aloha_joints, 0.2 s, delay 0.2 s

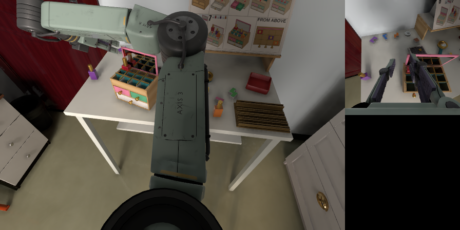R joints 20 111 -90 89 -117 103 97, 860 127 223, 61 -47 -65, -58 -82 5, 35. Torso joints 617. Base. Camera 232 -12 542, 63 -10 -77, -16 -99 0
[0.354, 1.942, -1.568, 1.559, -2.049, 1.796, 1.696, 0.29, 0.617, 0.000, 0.000, 0.000]

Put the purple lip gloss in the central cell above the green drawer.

[0.343, 1.904, -1.519, 1.476, -2.011, 1.603, 1.419, 0.29, 0.617, 0.000, 0.000, 0.000]
